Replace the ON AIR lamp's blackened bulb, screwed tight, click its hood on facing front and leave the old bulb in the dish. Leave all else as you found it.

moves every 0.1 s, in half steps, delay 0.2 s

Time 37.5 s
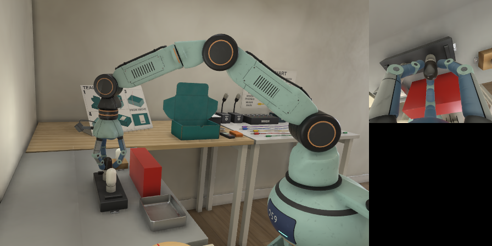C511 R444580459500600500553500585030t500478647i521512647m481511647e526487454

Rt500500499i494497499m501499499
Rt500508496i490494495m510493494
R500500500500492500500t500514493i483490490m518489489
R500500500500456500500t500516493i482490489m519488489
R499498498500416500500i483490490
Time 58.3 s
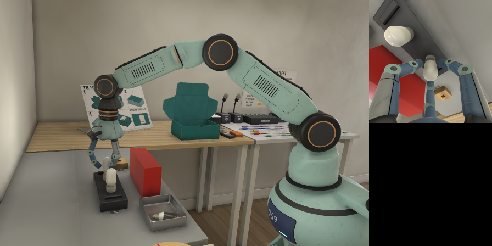C511 R444581459500600500423500563038t500473647i523514647m477513647e526487453

R500500500500390500500
R500500500500390500500
R500500500500390500500
R500500500500392500500
R500500500501390502500
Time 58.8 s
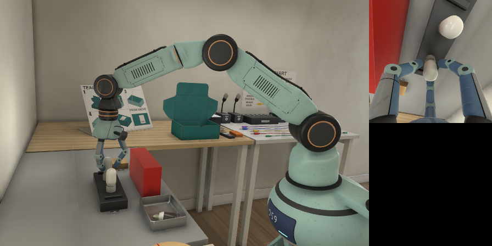C511 R444581459500600500406500466038t500473647i523514647m477513647e526487454

R500500500501390502500t500506500i495497500m505498500
R500500500500390500500
R500500500500398500500t500506500i495497500m505498500
R500500500500436500500t500506500i495497500m505497500
R500500500500484500500t500501500i495497500m505497500
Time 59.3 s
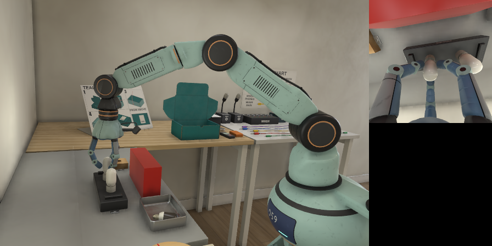C511 R444581459500600499481499402029t500478647i519511647m480512647e525487454

R500500500500542500500t500504498i495496497m505497498
R500500500500588500500t500512494i486491491m514492492
R500502500502608499500t500519490i477487485m521487486
R500500500500610500500t500521489i475487484m523486484
R500498500500610500500t500520490m522486485
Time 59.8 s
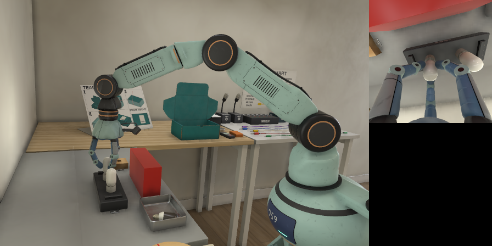C511 R444581459500600500457500410024t500480647i517509647m483510647e525487454

R500498500499610498500
R500498500499610498500
R500498500500608500500m522485486
R500498500500608500500
R500498500500610500500
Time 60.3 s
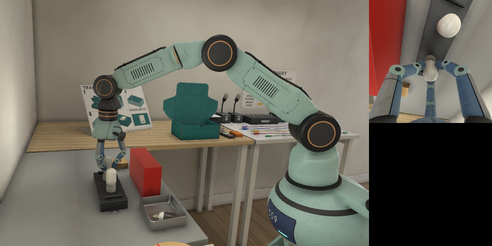C511 R444581459500600500400500491023t500481646i517509646m484511646e525487454

R500498500500610500500
R500498500500610500500
R500498500500610500500
R502498499500610500500
R502498499500610500500
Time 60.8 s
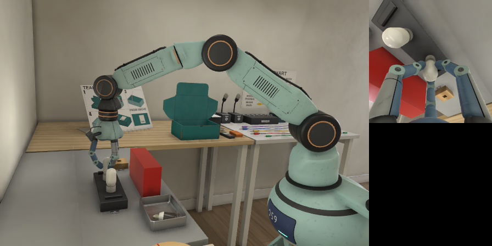C511 R444581459500600500441500580023t500480646i517509646m484510646e525487454

R500498500500610500500
R500498500500610500500t500519491i475489485
R500498500500610500500
R500498500500610500500m521484486
R502498499500608500500
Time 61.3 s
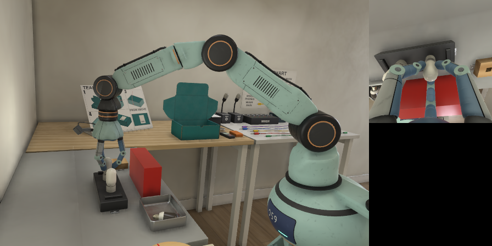C511 R444581459500600501539499592023t500481646i517509646m484510646e525487453

R502498499500610500500
R500498500500602500500
R500498500500564500500
hold
hold
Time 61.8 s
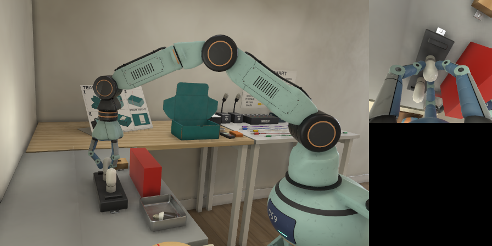C511 R444581459500600500598500520023t500481646i516510646m483510646e525487454

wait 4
R502496499
hold
hold
R499496498500502500500t500510496i487494494m512492494
R499496498500496500500t500501500i499500500m501500500
R500496500498458501500t500498500i502501500m498501500
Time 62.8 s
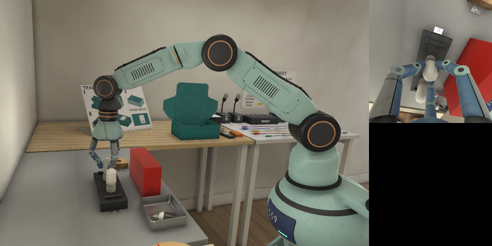C511 R444581459500600501599500516023t500480646i516510646m483510646e525487453

R500498500498414501500t500496500i503502500m497502500
R502500499500394500500t500494499i505502499m495502499
R500500500500390500500i505502499
R500500500500390500500t500497500
R500502500501390502500i502501500m499501500
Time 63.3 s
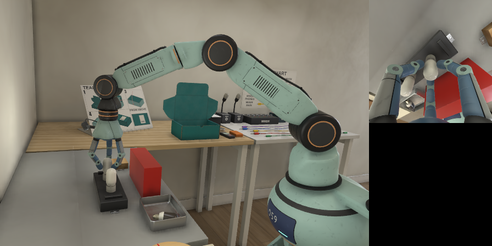C511 R444581459500600500571500571033t500475646i521512647m479512646e525487454

R500500500501390502500
R500500500500390500500
R500500500500390500500
R500500500500390500500
R500500500500390500500
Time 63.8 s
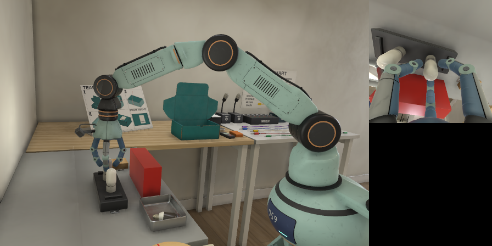C511 R444581459500600500474500597038t500473647i523514646m477513646e525487453

R500500500500392500500
R500500500500392500500
R500500500500390500500
R500500500500390500500
R500500500500388500500
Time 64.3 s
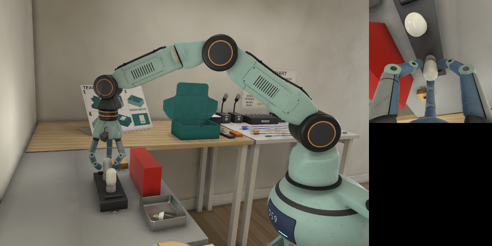C511 R444581459500600500404500527038t500473647i523514646m477513646e525487453

R500500500500390500500
R500500500501392502500
R500500500501390502500
R500500500500390500500t500505500i496498500m503498500
R500500500500390500500
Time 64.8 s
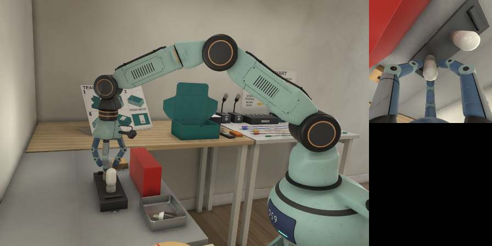C511 R444581459500600500428500431038t500473647i523514646m477513646e525487454

R500500500500398500500t500505500i496498500m503498500
R500500500500436500500t500505500i496498500m504498500
R500500500500484500500t500501500i496498500
R500500500500542500500i496498500m504498500
R500502500500588500500t500502499i500499500m500499500
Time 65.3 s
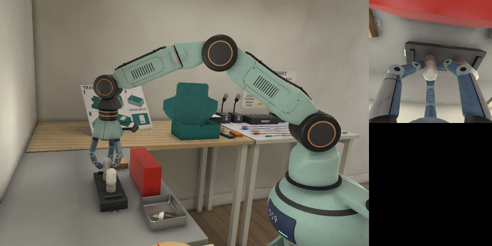C511 R444581459500600500499500400028t500479647i519511646m481511646e525487454

R500502500500606500500t500510497i491495496m508494496
R500500500500608500500t500517493i483491490m517489490
R500500500499608498500t500521490i476487485m523486485
R500500500499610498500
R500500500500610500500t500519490m522486486
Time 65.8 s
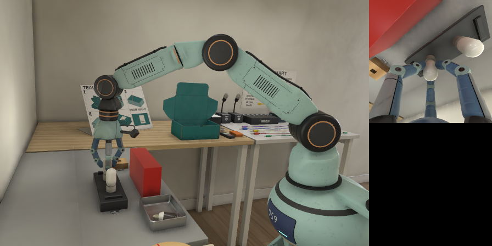C511 R444581459500600500425500434024t500481647i517510646m483510646e526487454

R500500500500610500500i477488486
R500500500500610500500
R500500500500608500500
R500500500500608500500
R500500500500610500500
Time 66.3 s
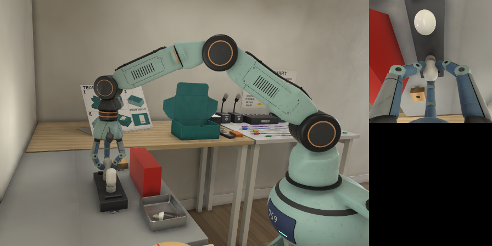C511 R444581459500600500405500531023t500481646i517510646m483511646e525487453

R500500500500610500500
R500500500500610500500
R500500500500608500500
R500500500500610500500
R500500500498610501500
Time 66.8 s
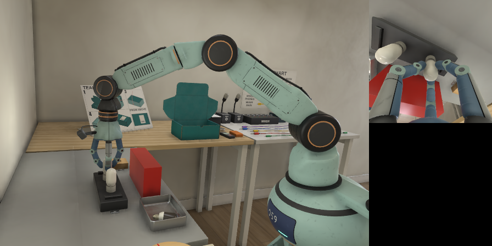C511 R444581459500600501478499598023t500481646i517510646m483511646e525487453

R501500502498610501500i477489486m521485486
R501500502499610498500
R502500499499610498500
R502500499500610500500
R502500499500602500500
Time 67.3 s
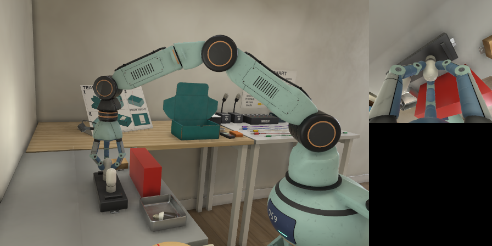C511 R444582459500600500573500568023t500481646i517510646m483510646e525488454

R502498499500564500500
R502498499500522500500
hold
hold
R502500499499502498500t500510496i488494494m511492494
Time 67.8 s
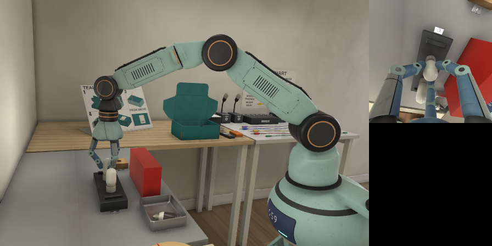C511 R444582459500600500599500515023t500481646i517510646m483510646e525487454

R502500499499496498500t500501500i499500500m501500500
R502498499500456500500t500498500i502501500m498501500
R501500497501414502500t500496500i503502500m497502500
R499500498501396502500t500496499i503502499m497502499
R500500500500392500500i503501500m498502500
R500500500500392500500i502501500m499501500
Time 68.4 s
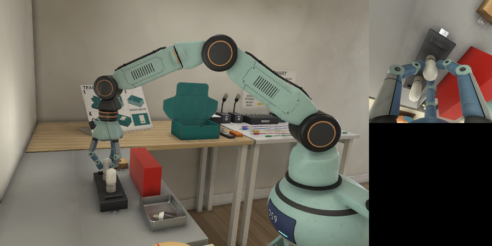C511 R444582459500600500589500545028t500478647i519511646m481511646e525487454

R500500500500392500500t500498500m499501500
R500500500500392500500i501501501m498500501
R500500500500392500500i501501501
R500500500501392502500
R500500500501394502500i501500500
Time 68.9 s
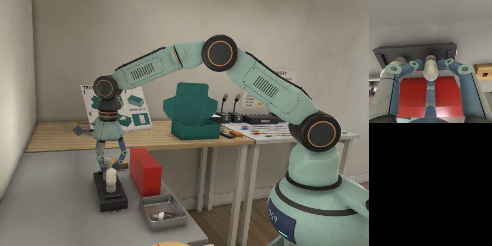C511 R444582459500600500508500600035t500474646i522513646m479513646e525488453

R500500500500392500500
R500500500500392500500
R500500500500392500500
R500500500500394500500
R500500500500394500500
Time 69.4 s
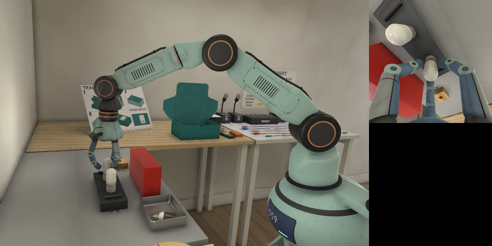C511 R444582459500600500419500559037t500474646i523513647m477513647e525487453

R500500500500392500500
R500500500500392500500
R500500500500394500500
R500500500500392500500
R500500500501394502500
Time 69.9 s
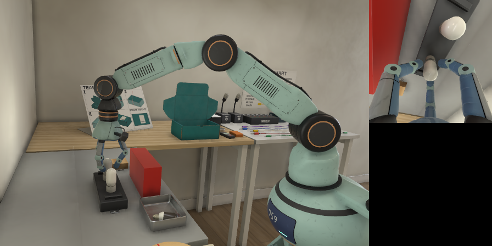C511 R444581459500600500407500463037t500474646i523513647m477513647e525487454

R500500500501394502500
R500500500500392500500
R500500500500392500500
R500500500501392502500
R500500500501394502500
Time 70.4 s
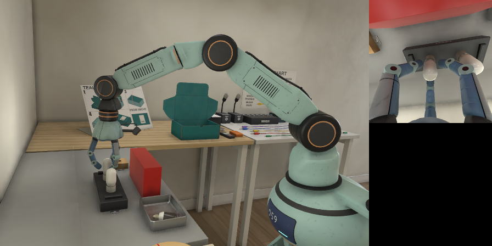C511 R444581459500600500482500402037t500474646i523513647m477513647e525487454

R500500500500394500500t500504500i496498500m505498500
R500500500500392500500
R500500500501400502500t500504500i496498500m505498500
R500500500501436502500t500504500i496498500m505497500
Rt500504500i496498500m504497500
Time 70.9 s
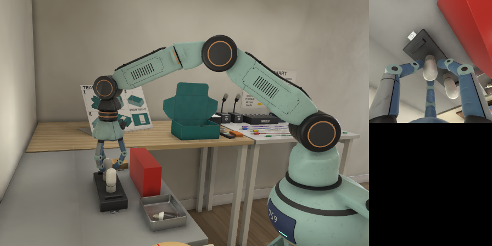C511 R444582459500600500574499433031t500476646i521512647m480512647e525488454

Rt500499500i496497500m501499500
Rt500506497i492495496m509495495
Rt500514493i483490490m518490489
hold
R498500501
R498502501
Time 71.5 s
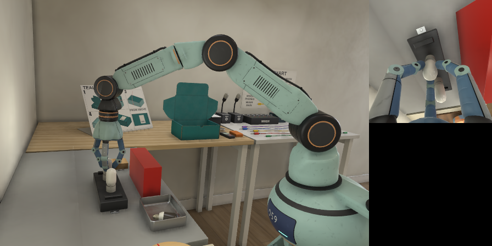C511 R445582459500600500590500456024t500479646i517510646m483509646e525487454

Rt500512495
Rt500513494i483489490m518489490
Rt500515493i481488488m520488488
Rt500517492i479487486m522487486
R498500501500524500500i478486486m523486486
R498500501500568500500
R500502500499598498500
R500502500499608498500
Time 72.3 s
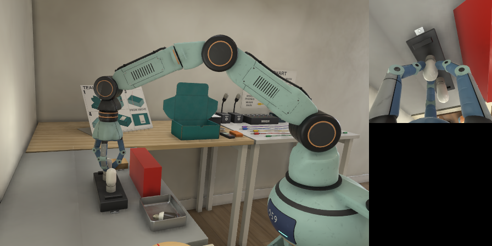C511 R444582459500600500583500444023t500480645i517510646m484510646e525488454

R501500502500608500500
R501500502500608500500
R500502500499608498500
R500500500499610498500
R500500500499610498500
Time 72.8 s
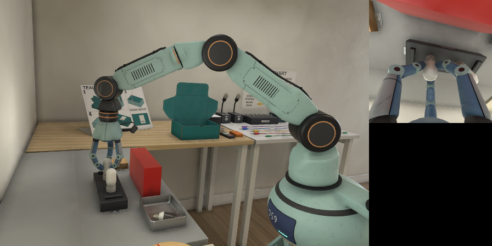C511 R444582459500600500497500400023t500480646i517510646m484510646e525487454

R500500500499608498500
R501500502500608500500
R502500499500606500500
R502500499500606500500
R502500499499608498500
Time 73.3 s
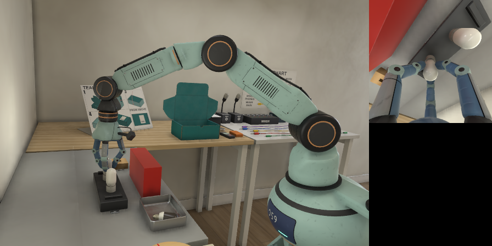C511 R444582459500600500412500452023t500480646i517510646m484510646e525488454

R502500499497608499500
R500500500498608501500
R500500500500608500500
R501500497500610500500
R499500498500608500500
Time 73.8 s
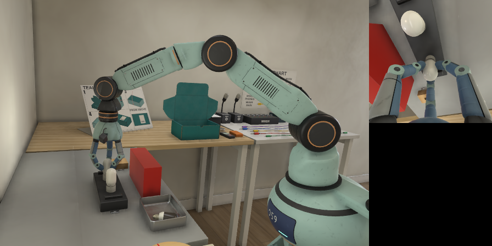C511 R444582459500600500413500549023t500480646i517510646m484510646e525488454

R499500498500608500500
R499500498500594500500
R499500498498574501500
R499500498498558501500m522485486
R499500498500552500500
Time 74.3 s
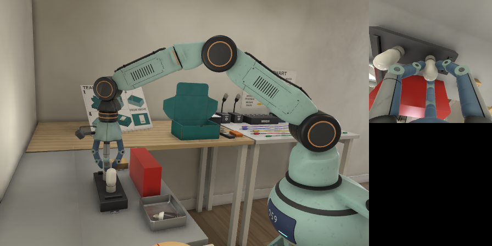C511 R444582459500600500490500599023t500480646i517510646m484510646e525488453

R497500499500552500500
R497500499500552500500
R497500499500550500500
R497500499500552500500i476489486m521484486
R497500499500544500500
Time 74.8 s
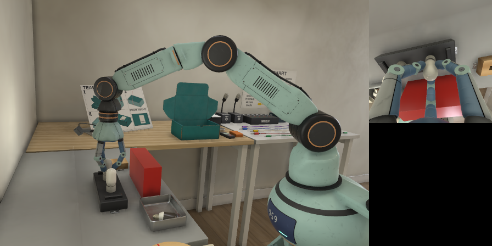C511 R445582459500600500538500592023t500480646i518509646m485510646e525488454

R496500500501530502500m519482486
R498500501501522502500i473492485m517480486
R498500501500518500500
R500500500500498500500i472494485m516478486
hold
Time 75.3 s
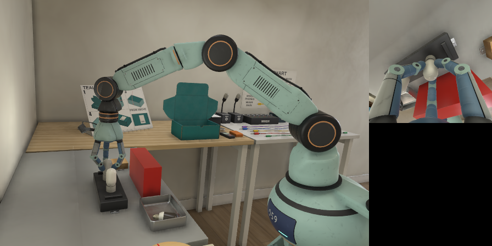C511 R445582459500600500565500576023t500480646i520506646m487513646e525488453

Ri471496485m515477486
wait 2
Rt500514494i476495488m514482489
R500498500t500505498i491498497m505493497
Rt500499500i501500500m499500500
R500496500t500497500i502502500m497501500
R500488500t500495500i504503500m496502500
R500476500500500500500t500499500i500502500m496501500
